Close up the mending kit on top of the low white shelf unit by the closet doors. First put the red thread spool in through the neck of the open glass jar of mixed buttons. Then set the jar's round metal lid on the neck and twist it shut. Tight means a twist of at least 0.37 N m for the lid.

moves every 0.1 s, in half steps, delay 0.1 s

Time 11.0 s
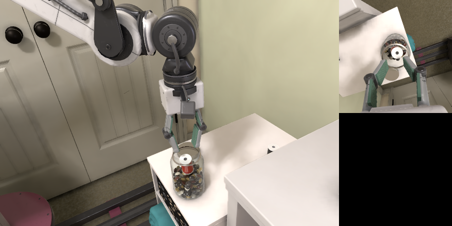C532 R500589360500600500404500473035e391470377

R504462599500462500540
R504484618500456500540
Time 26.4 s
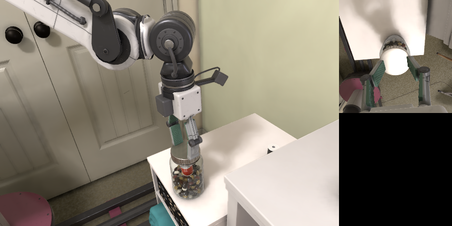C532 R500593357501600499552499415051e392472376

hold
hold
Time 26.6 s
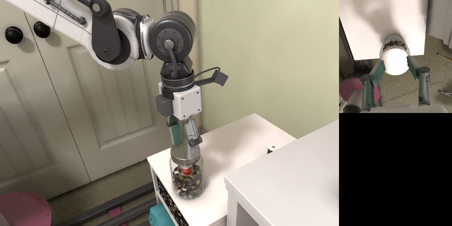C532 R500593357501600499552499415051e392472376

hold
hold
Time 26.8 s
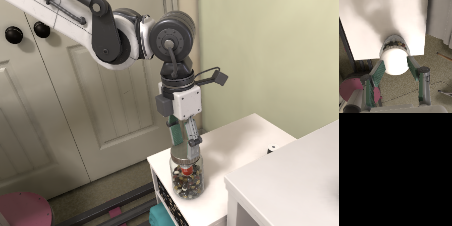C532 R500593357501600499552499415051e392472376

hold
hold
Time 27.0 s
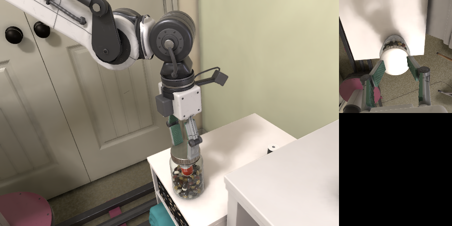C532 R500593357501600499552499415051e392472376

hold
R501522502
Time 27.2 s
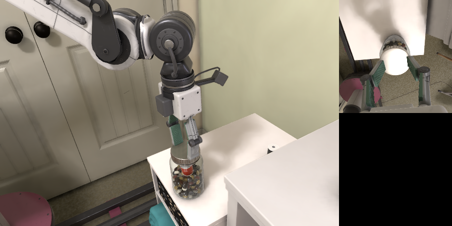C532 R500593357501600499552499415051e392472376

R501508502
R501488502
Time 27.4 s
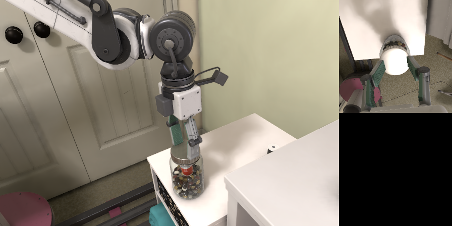C532 R500593357501600499552499415050e392471376

R501464502503502501540
R494432494501502502540
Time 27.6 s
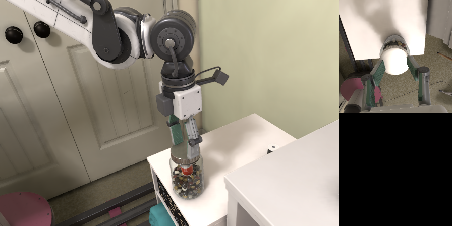C532 R500592358500600500552500414050e391471376

R483410485500502500540
R467406467500502500538
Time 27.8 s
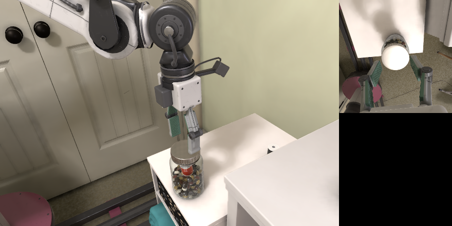C532 R499585357500600500551500414069e390469376

R451412453
R444424446
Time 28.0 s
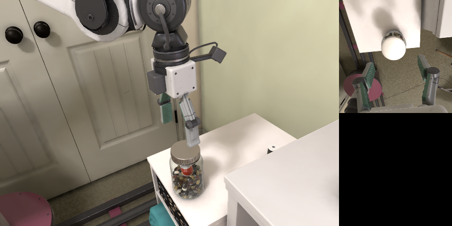C532 R496577354500600500551500414097e385465376

R446436449
R458454460
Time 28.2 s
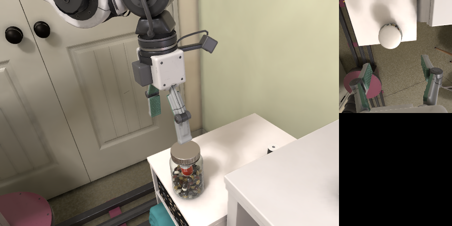C532 R491571349500600500551500414100e380460375

R470470472
R483484485
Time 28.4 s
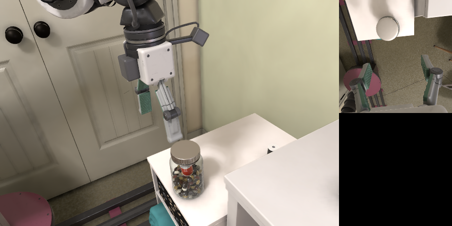C532 R487566346500600500551500414100e374455373

hold
R498498497
